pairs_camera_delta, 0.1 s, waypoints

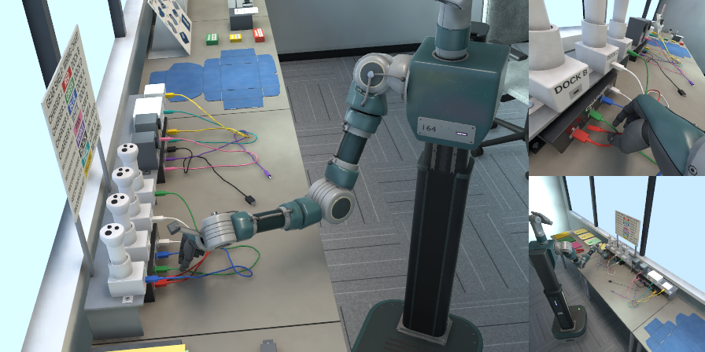R -213 227 1642, -37 81 46, -22 -55 81, 4, tips 15 33 125, 15 61 126, 7 44 74, -10 40 66, -21 39 60. Base. Camera 1168, -5 -82 -57

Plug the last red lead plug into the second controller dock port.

position x=+0 y=+2 z=+1 rotation rx=-0.1 ry=+0.3 rz=+0.6 index index_x=+0 index_y=+1 index_z=+0 ring ring_x=+0 ring_y=+0 ring_z=+0 little little_x=+0 little_y=+0 little_z=+0 | base forward=+0 left=+0 turn_left=+0.0
